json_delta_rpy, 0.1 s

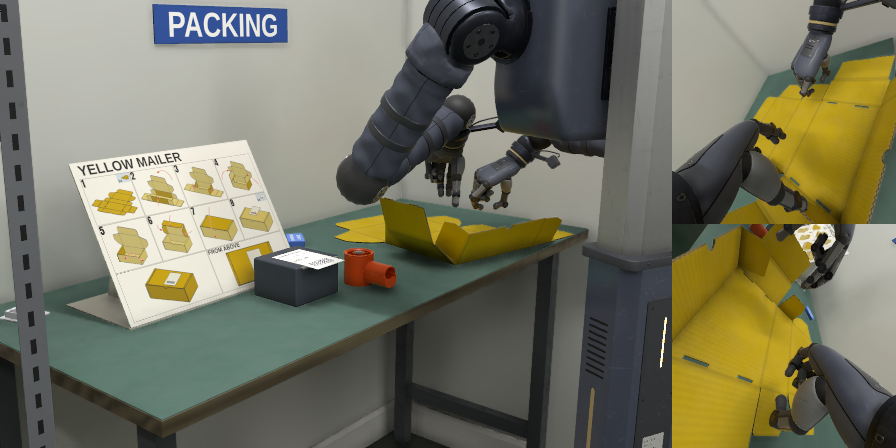R 569 -214 61, 28 2 -96, 8 100 4, 17, tips 17 24 106, 17 68 107, 6 43 74, -10 40 66, -22 39 59. L 451 -22 135, 1 -1 -100, -93 37 -2, 89, tips 15 5 125, 23 -98 125, 6 -99 125, -10 -40 66, -22 -39 60. Base. Camera -991 974 486, 87 -43 -23, -44 -90 0

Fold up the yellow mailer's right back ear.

{"right": {"position": {"x": 9.0, "y": -9.5, "z": 1.2}, "rotation": {"roll": 0.5, "pitch": -2.0, "yaw": -0.4}, "grip": 0.16, "thumb": {"thumb_x": -0.5, "thumb_y": -3.1, "thumb_z": 1.8}, "index": {"index_x": -1.2, "index_y": 5.1, "index_z": 1.8}, "ring": {"ring_x": 0.0, "ring_y": 0.5, "ring_z": 1.0}}, "left": {"position": {"x": 0.4, "y": -4.4, "z": -18.2}, "rotation": {"roll": 0.3, "pitch": 0.6, "yaw": 2.3}, "grip": 0.93}}
